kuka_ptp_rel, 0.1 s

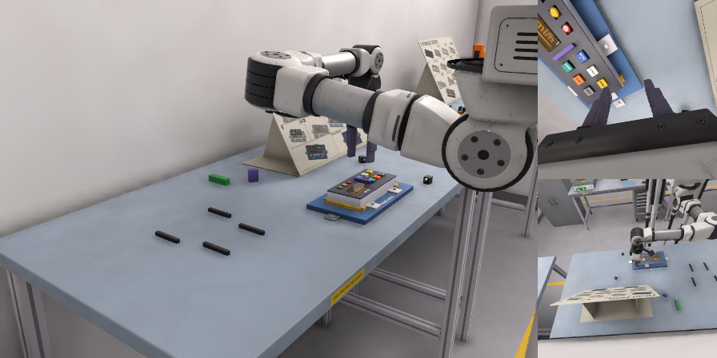R joints -6 98 89 100 81 90 13, 599 -360 75, -1 1 -100, 95 -31 -2, 52. Torso joints 610. Base. Camera 101 680 416, 56 -76 -34, -80 -60 0

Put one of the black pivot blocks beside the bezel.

PTP_REL {A1 4.27, A2 -0.42, A3 0.48, A4 -6.78, A5 0.22, A6 0.37, A7 5.66}
